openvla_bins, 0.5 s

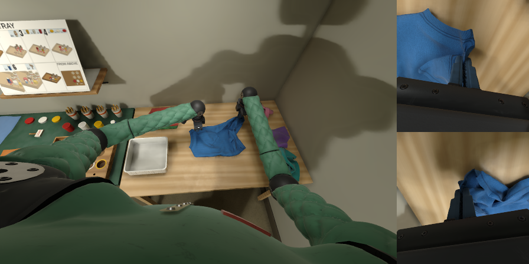R 279 -110 1038, -1 47 88, 15 87 -47, 3. L -7 -17 987, 0 52 86, -12 -85 51, 4. Base. Camera 1679, 0 -55 -84

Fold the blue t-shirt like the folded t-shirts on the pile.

136 126 107 139 129 131 0 128 123 107 128 128 128 0 128 128 128
